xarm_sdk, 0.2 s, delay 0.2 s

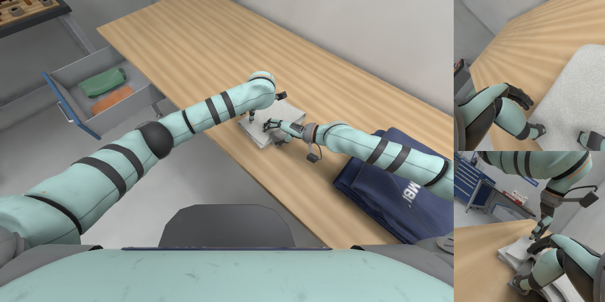R 428 -166 824, 8 42 -90, 66 65 36, 55, tips 13 13 104, 18 76 105, 3 85 105. L 509 -76 842, -14 -14 -98, -87 -45 18, 39, tips 13 -13 104, 17 -65 105, 4 -65 105. Base. Head 0 57. Camera 126 -2 1345, 43 0 -90, 0 -100 0
right.set_servo_cartesian([428.2, -166.5, 823.8, 158.2, -13.1, 139.8])
right.set_gripper_position(580)
right.move_thumb(13.3, 13.0, 104.4)
right.move_index(17.9, 75.9, 105.4)
right.move_middle(3.3, 85.1, 104.9)
left.set_servo_cartesian([508.6, -75.9, 841.9, 169.3, -3.2, -62.1])
left.set_gripper_position(412)
left.move_thumb(12.7, -13.4, 104.5)
left.move_index(17.4, -65.0, 105.3)
left.move_middle(3.5, -65.1, 105.0)
base.move(0.0, 0.0, 0.0)
head.move(0.0, 57.2)

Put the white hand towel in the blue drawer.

right.set_servo_cartesian([427.6, -166.3, 822.2, 158.1, -13.1, 139.8])
right.set_gripper_position(615)
right.move_thumb(14.0, 9.9, 104.7)
right.move_index(17.9, 76.2, 105.4)
right.move_middle(3.3, 85.4, 104.9)
left.set_servo_cartesian([509.6, -75.2, 838.7, 169.0, -3.1, -62.1])
left.set_gripper_position(414)
left.move_thumb(12.8, -13.2, 104.1)
left.move_index(17.4, -65.1, 105.2)
left.move_middle(3.6, -65.1, 104.9)
